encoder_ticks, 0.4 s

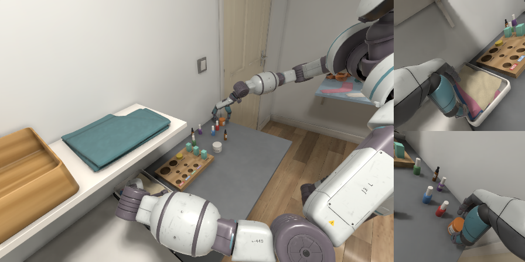R joints 40 63 -33 110 38 -54 39, 671 -390 56, 4 1 -100, 100 3 4, 58, tips 22 19 153, 30 97 155, 6 98 155. L joints 66 39 -29 64 82 -59 -48, 885 376 95, 15 -14 -98, -71 67 -20, 74, tips 21 -10 153, 30 -105 155, 5 -105 154. Torso joints 483. Base. Camera 474 752 755, 27 -78 -57, -96 -27 -9
2506,2760,1669,3298,2476,1431,2494,58,22,19,153,30,97,155,6,98,155,2796,2497,1716,2778,2981,1377,1502,74,21,-10,153,30,-105,155,5,-105,154,483,0,0,2048

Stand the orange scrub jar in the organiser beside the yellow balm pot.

2502,2757,1668,3295,2470,1435,2496,56,22,21,153,30,95,155,6,95,155,2796,2496,1716,2778,2981,1377,1502,75,21,-10,153,30,-105,155,5,-105,154,483,0,0,2048
